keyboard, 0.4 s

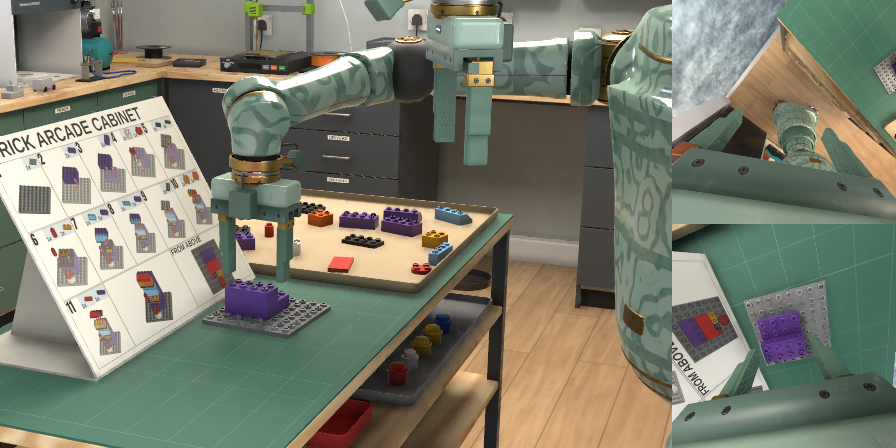R -101 431 1423, -1 100 1, 91 1 -42, 70. L 122 193 1071, 0 100 0, -15 0 99, 110. Base. Camera 499, 0 25 97, 100 -1 0

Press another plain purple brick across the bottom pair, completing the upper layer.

R> d46 r12 w71 q2 x2
